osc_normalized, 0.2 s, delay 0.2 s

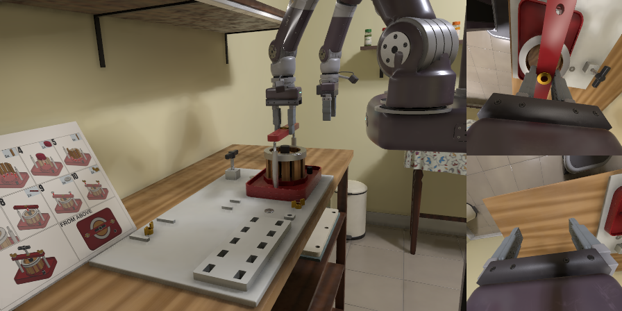R 323 -433 1029, 0 0 -100, 0 100 0, 94. L 388 -74 1036, -1 -1 -100, 100 0 -1, 32. Base. Camera 80 936 1222, 42 -88 -24, -91 -42 -5

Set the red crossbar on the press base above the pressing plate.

[0.000, 0.000, 0.000, 0.000, 0.000, 0.000, -1.00, -0.002, 0.004, -0.027, 0.000, 0.000, 0.000, 1.00, 0.000, 0.000, 0.000]
